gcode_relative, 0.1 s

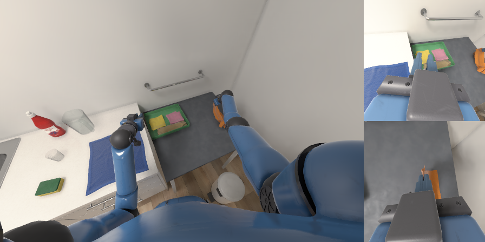R 786 -427 916, 54 -5 -84, 20 -96 19, 2. L 561 141 1127, 88 -12 -46, -14 -99 0, 16. Base. Head -10 52. Camera 104 -13 1630, 60 -11 -79, -17 -98 0

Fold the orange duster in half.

T1 G91 G1 X-1.9 Y2.3 Z7.2 A-0.6 B-0.4 C1.0 S3.5
